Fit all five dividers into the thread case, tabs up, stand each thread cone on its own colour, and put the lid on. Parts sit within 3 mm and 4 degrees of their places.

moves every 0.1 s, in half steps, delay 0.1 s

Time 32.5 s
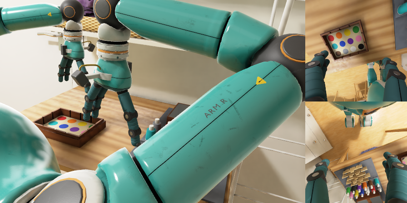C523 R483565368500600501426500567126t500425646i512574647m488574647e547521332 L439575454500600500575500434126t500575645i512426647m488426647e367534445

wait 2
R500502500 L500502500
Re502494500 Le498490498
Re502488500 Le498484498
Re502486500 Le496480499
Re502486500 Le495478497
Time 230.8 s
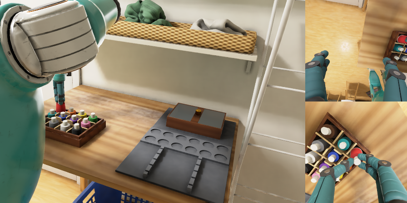C523 R415601483499600504460496591007t500487645i512512646m488511646e466512437 L355575488500600500596500473126t500575645i512426647m488426647e299493445

R500442502
R501468504
R503498504
hold
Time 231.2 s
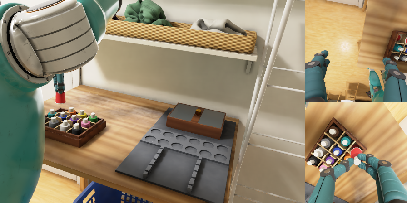C523 R415591484499600504460496591007t500487645i512512646m488511646e467505436 L355575488500600500596500473126t500575645i512426647m488426647e299493445

R500504502
hold
hold
hold
R499510496502498500500
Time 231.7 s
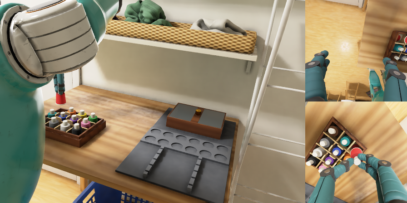C523 R415592484499600503459496591007t500487645i512512646m488511646e467505436 L355575488500600500596500473126t500575645i512426647m488426647e299493445

R497522494
R497538494502500500500
R500550498
R502556498
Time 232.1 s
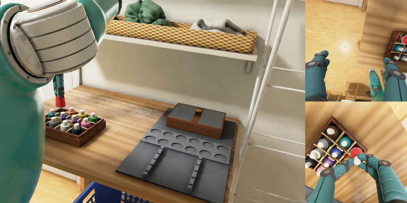C523 R415596483499600505459495591007t500487645i512512646m488511646e467508436 L355575488500600500596500473126t500575645i512426647m488426647e299493445

R500552500e486528504
R500538500e488520504
R500524500
R500512500
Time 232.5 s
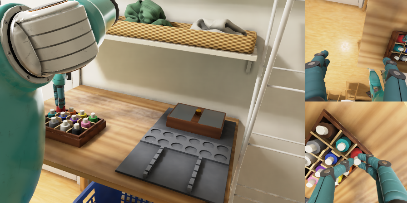C523 R415607483499600505459495591007t500487645i512512646m488511646e465514437 L355575489500600500596500473126t500575645i512426647m488426647e299493445

hold
R500500500
hold
R500500500
R500498502
R501498504
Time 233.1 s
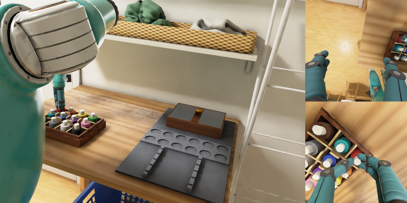C523 R415609483499600505459495591007t500487645i512512646m488511646e465515437 L355575488500600500596500473126t500575645i512426647m488426647e299493445

R501500504
R500504502
R500504500
hold
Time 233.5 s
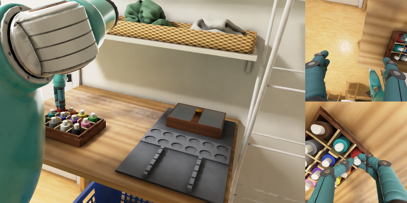C523 R415609484499600505459495591007t500487645i512512646m488511646e465515437 L355575488500600500596500473126t500575645i512426647m488426647e299493445

hold
Rt500505498i500497499m500497499
Rt500499500i500499500m500499500
Rt500498500i500502500m500502500
Rt500497500i500503500m500503500
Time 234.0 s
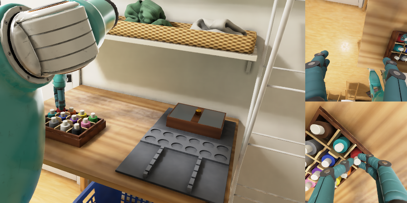C523 R415609484499600505459495591009t500486645i512512646m488512646e465516437 L355575488500600500596500473126t500575645i512426647m488426647e299493445

Rt500497500i500504500m500504500
hold
hold
Rt500499500m500501500
R500488500m500501500
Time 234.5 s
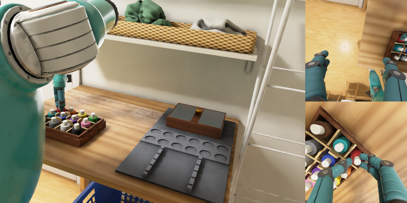C523 R415609484499600505459495591016t500483645i512516646m488516646e465516437 L355575488500600500596500473126t500575645i512426647m488426647e299494445

R500468500t500499500i500501500
R514452498m500501500
R536450494
R563456490502498498500e553452488
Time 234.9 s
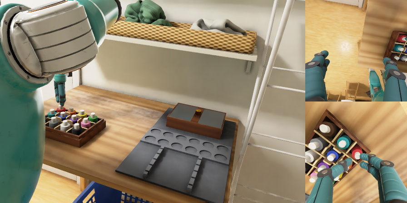C523 R417602483499600505459495591018t500482645i512517646m488517646e467511437 L355575488500600500596500473126t500575645i512426647m488426647e299493445

R587472484503494493500e564452482
R600484482507492491500e570458479
R604496480507490491500e571466475
R606498481508488489500e568468471
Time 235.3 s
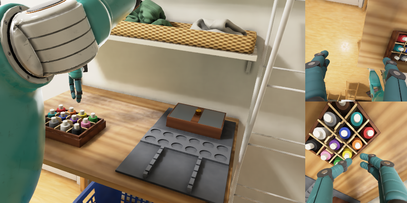C523 R436596480503600509455493589018t500482645i512517646m488517646e480502433 L355575488500600500596500473126t500575645i512426647m488426647e299494445

R606500479510488488500e564468468
R606504479510488488500
R606500481510488488500
R604502480510488488500
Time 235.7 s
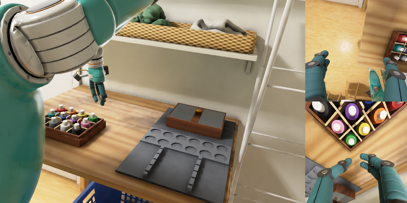C523 R459596476510598518446491584018t500482645i512517646m488517646e495495426 L355575488500600500596500473126t500575645i512426647m488426647e299493445

R606502479511488490500e560482456
R604500480511488490500e569492449
R604500480511488490500e576510444
R606504479511488490500e581520435
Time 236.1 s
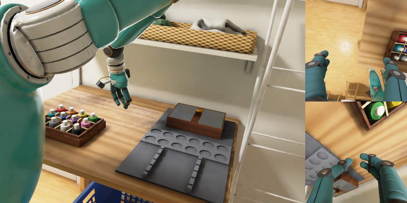C523 R482596472516595527438488578018t500482645i512517646m488517646e509492417 L355575488500600500596500473126t500575645i512426647m488426647e299494445

R606502479513488492500e574518430
R604502482513488492500e573524422
R604504480513488492500e568526417
R606500481515488492500e556518416
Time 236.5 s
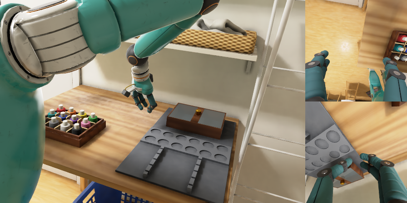C523 R505597468519591537430486570018t500482645i512517646m488517646e526497401 L355575488500600500596500473126t500575645i512426647m488426647e299493445

R604502480513488492500e545514422
R605502486513488492500e539522425
R608504493513488494500e530522435
R607504510511492494500
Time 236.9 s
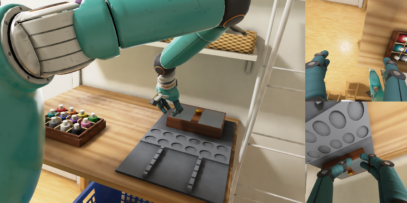C523 R528597465520586547424483562018t500482645i512517646m488517646e536501384 L355575488500600500596500473126t500575645i512426647m488426647e299494445

R602506529508494497500
R589510551e497520523
R572510570502500498500
R554512577502500498500
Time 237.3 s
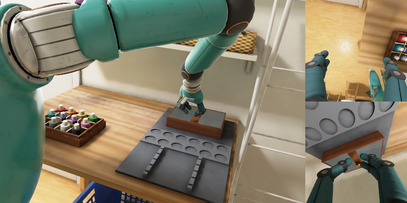C523 R548599473520583552421482559018t500482645i512517646m488517646e538504381 L355575488500600500596500473126t500575645i512426647m488426647e299493445

R538508575
R526508563
R520506548
R513504530
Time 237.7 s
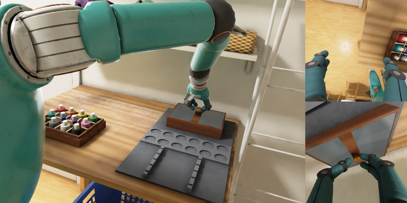C523 R556601487520583552421482558018t500482645i512517646m488517646e534511394 L355575489500600500596500473126t500575645i512426647m488426647e299494445

hold
hold
hold
hold
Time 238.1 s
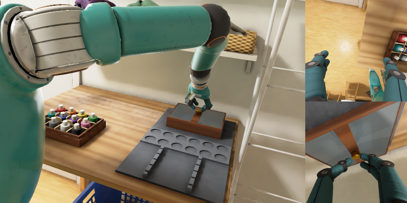C523 R557601490520583552421482558018t500482645i512517646m488517646e533514397 L355575488500600500596500473126t500575645i512426647m488426647e299494445

hold
R505500503t500492500i500508500m500508500
R507502505
R505508505
R503512506
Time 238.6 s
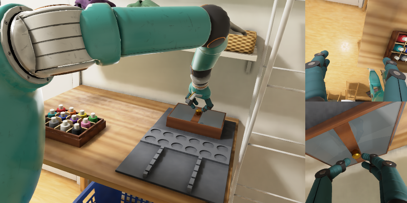C523 R558601490520583552421482558029t500476645i512522646m488522646e533514397 L355575488500600500596500473126t500575645i512426647m488426647e299494445

R503518508
R503522508
R504520510
R503518508
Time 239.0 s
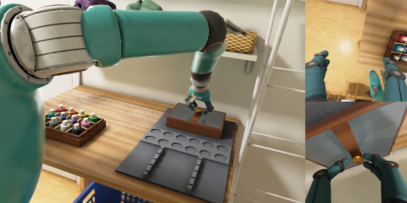C523 R558605492520583552421482558034t500474645i512525646m488525646e532518399 L355575488500600500596500473126t500575645i512426647m488426647e299494445

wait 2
R500504500
hold
Rt500503500i500497500m500497500
Rt500504500i500496500m500496500
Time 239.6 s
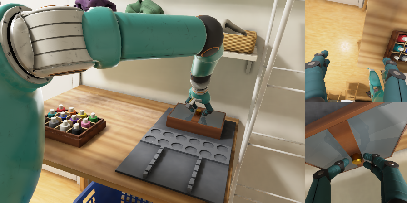C523 R559607493520583552421482558033t500475645i512525646m488525646e531520400 L355575488500600500596500473126t500575645i512426647m488426647e299494445

Ri500496500m500496500
Rt500504500i500496500m500496500
Rt500504500i500496500m500496500
Ri500501500m500496500
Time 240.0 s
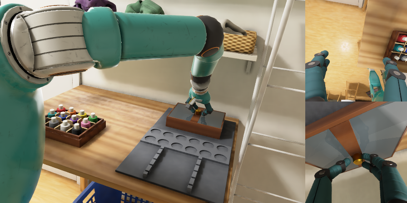C523 R559607493520583552421482558025t500479645i512521646m488521646e531520400 L355575488500600500596500473126t500575645i512426647m488426647e299494445

Rt500504500m500496500
Rm500499500
Rt500504500m500501500
Rt500499500m500499500
Rt500504498i500495499m500494498
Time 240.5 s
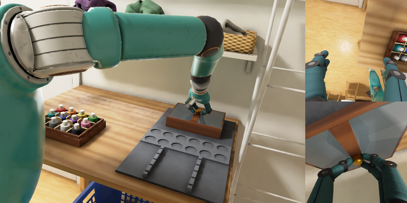C523 R559607493520583552421482558019t500484645i512522646m488519647e531520400 L355575488500600500596500473126t500575645i512426647m488426647e299494445

Rt500510496i500490497m500488496
R500496500t500515494i500487496m500486495
R500482498t500512495i500491497m500489496
R497468496t500509496i500493498m500492497e501470494
R483468480t500511496i500492498m500491497e506454485
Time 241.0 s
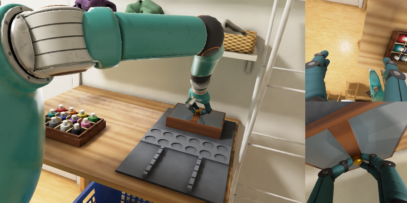C523 R559606493520583552421482558015t500485644i512519646m488515646e532519400 L355575489500600500596500473126t500575645i512426647m488426647e299494445

R468476463t500513494i500491497m500490496e512450472
R457488444t500514494i500489496m500488496e520462456
R446484442e522468448
R430488442t500514494
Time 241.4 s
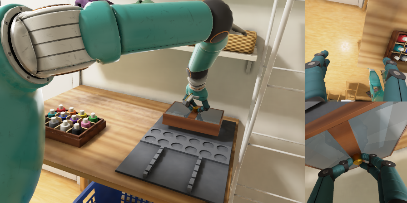C523 R553601486520583552421482558014t500486644i512519646m488515646e534510394 L355575489500600500596500473126t500575645i512426647m488426647e299493445

R418486452
R409472474
R403472489
R403472499
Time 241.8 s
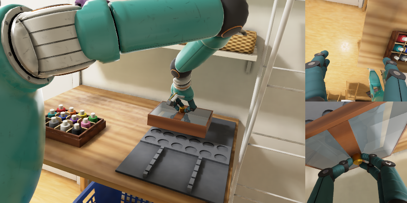C523 R534596476521582553421482558014t500485644i512519646m488515646e537505386 L355575488500600500596500473126t500575645i512426647m488426647e299494445

R403472503e484484527
R401474501
R401476499
R402484495
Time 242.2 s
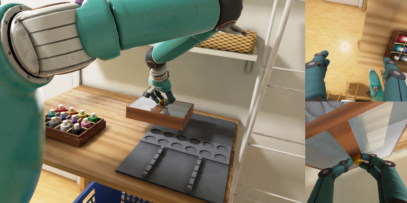C523 R515591476521582553421482558014t500485644i512519646m488515646e534503390 L355575489500600500596500473126t500575645i512426647m488426647e299493445

R400482495e471492547
R400486493e466490552
R399490489
R401496487
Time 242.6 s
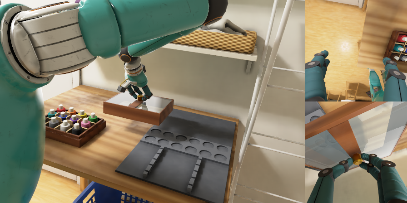C523 R494588475520583553421482559014t500486644i512519646m488515646e528502400 L355575488500600500596500473126t500575645i512426647m488426647e299493445

R401498485
R401500485e448502559
R400500483e439502560
R401498485e434504559
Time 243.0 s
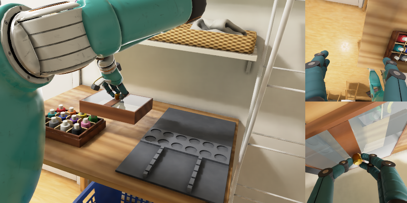C523 R472588472520583553421482559014t500486644i512519646m488515646e519503412 L355575488500600500596500473126t500575645i512426647m488426647e299493445

R401498485498498500500e430506556
R402500485e427508552
R409498486e424508546
R415500487e429510539
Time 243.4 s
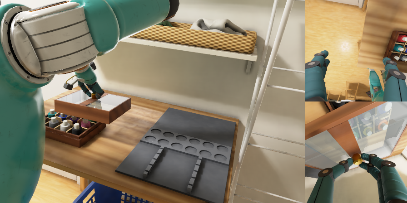C523 R451588469520583552420483558014t500486644i512519646m488515646e504504425 L355575489500600500596500473126t500575645i512426647m488426647e299493445

R425500487e434508531
R438502489
R448504492
R461508494
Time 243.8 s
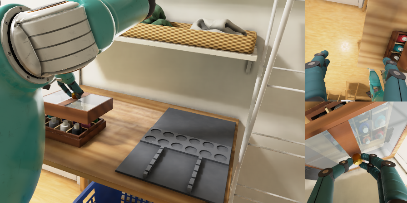C523 R434588466520583552420483558014t500486644i512519646m488515646e489506432 L355575489500600500596500473126t500575645i512426647m488426647e299493445

R475510496
R488508498
R496502499
hold
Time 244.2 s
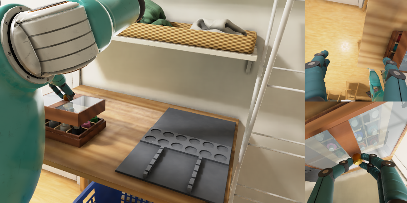C523 R428590465520583552420483558014t500486644i512519646m488515646e483508434 L355575489500600500596500473126t500575645i512426647m488426647e299494445

hold
hold
R504504497508502501500
R505512493514502500500
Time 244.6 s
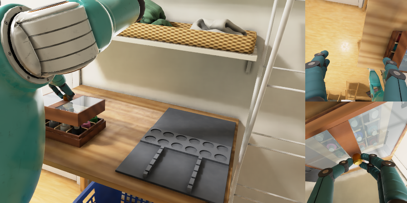C523 R428590465520583552420482558014t500486644i512519646m488515646e484508434 L355575488500600500596500473126t500575645i512426647m488426647e299494445

R503524493
R502530498
R500532498
R500526498e492516503
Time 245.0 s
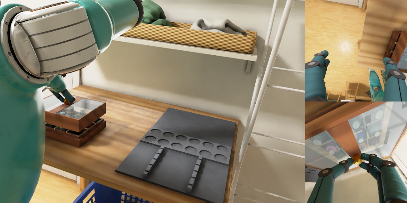C523 R429594464520580557421479558014t500486644i512519646m488515646e483512435 L355575488500600500596500473126t500575645i512426647m488426647e299494445

R500520500e492510501
R500516500e496510501
R500512500e496510501
R500512498e498510502
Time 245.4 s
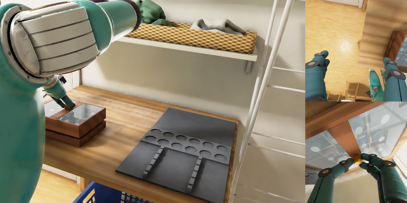C523 R429599464520580557421479558014t500486644i512519646m488515646e481515435 L355575489500600500596500473126t500575645i512426647m488426647e299493445

R500510500e498508500
R500508500e498506500
R500504498500500500500e498502500
hold
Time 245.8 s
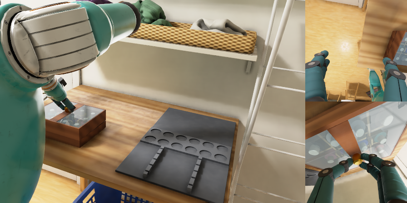C523 R429601465520579557421479558014t500486644i512519646m488515646e481517435 L355575489500600500596500473126t500575645i512426647m488426647e299493445

R499502496
hold
Ri500488496
hold
Rt500511496i500491497m500492497
Rt500504499i500497499m500497499
Rt500499500i500501500m500501500
Rt500498500i500502500m500502500
Rt500497500i500503500m500503500
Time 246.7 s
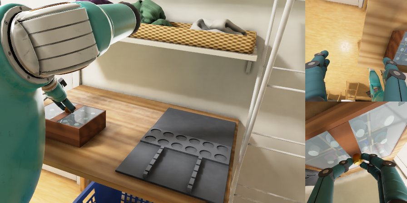C523 R429602465520579557421479558016t500485645i512520646m488516646e481517435 L355575488500600500596500473126t500575645i512426647m488426647e299493445

Rt500496500i500504500m500503500
Rt500491500i500506500m500507500
Rt500489501i500503500m500508500
Rt500489501i500501500m500506500
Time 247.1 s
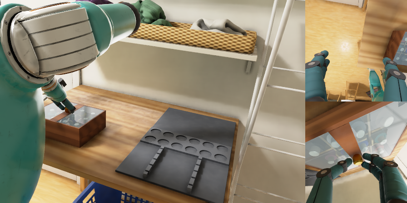C523 R429602464520579557421479558024t500481644i512524646m488521647e481517435 L355575488500600500596500473126t500575645i512426647m488426647e299494445

Rt500490501m500502500
R502500500t500491501m500499500
R502488500t500492502
R502470500
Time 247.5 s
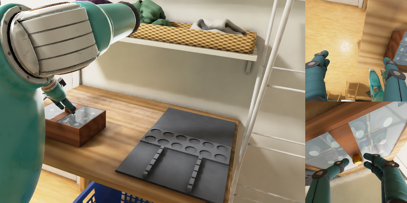C523 R429601464520579557421479557035t500473644i512526646m488526647e481517435 L355575488500600500596500473126t500575645i512426647m488426647e299494445

R500448500t500500501
R497436494t500505500
R496426484e505444491
R493420481e502438488
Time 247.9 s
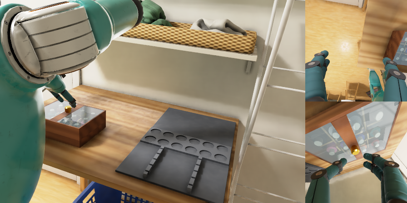C523 R429592463520579557421479557038t500470646i512526646m488525647e483511434 L355575488500600500596500473126t500575645i512426647m488426647e299493445

R493422479
R493430481
R495446483
R496456488
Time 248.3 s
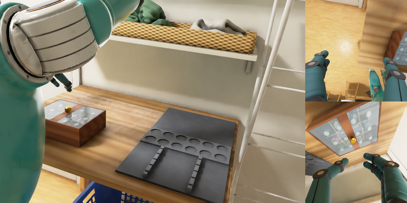C523 R427576459520580557421479557035t500473646i512526646m488525647e483499432 L355575488500600500596500473126t500575645i512426647m488426647e299493445

R497476492
hold
hold
hold
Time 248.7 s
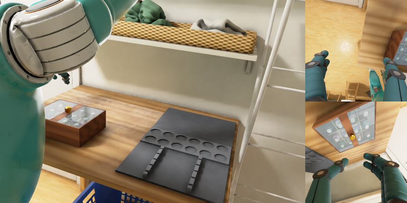C523 R426569457520580557421479557035t500473646i512526646m488525647e483495431 L355575488500600500596500473126t500575645i512426647m488426647e299493445

hold
hold
hold
hold
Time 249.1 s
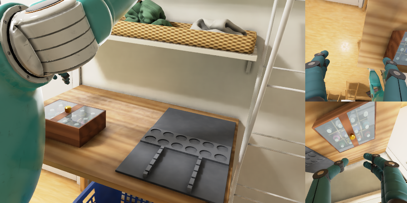C523 R426570457520580557421479557035t500473646i512526646m488525647e483495431 L355575488500600500596500473126t500575645i512426647m488426647e299493445

hold
hold
hold
hold
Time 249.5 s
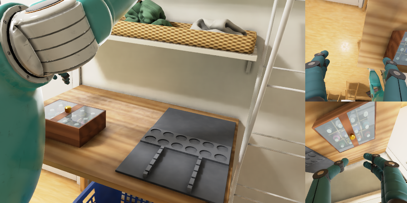C523 R426570457520580557421479557035t500473646i512526646m488525647e483495431 L355575488500600500596500473126t500575645i512426647m488426647e299493445

done
